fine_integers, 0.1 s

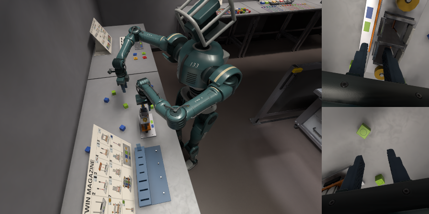R 418 -299 170, -1 0 -100, -57 -82 1, 40. L 370 -50 155, 0 2 -100, 94 -35 0, 26. Base. Camera 626 581 919, -33 -58 -74, -86 51 -1
41768,-29897,16953,29935,-9444,-209,3980,36992,-5012,15535,-25685,-17875,-142,2602,0,0,0

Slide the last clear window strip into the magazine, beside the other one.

41765,-29895,16949,29935,-9444,-210,3980,37122,-4914,17172,-25556,-18038,-74,2602,-15,8,-1
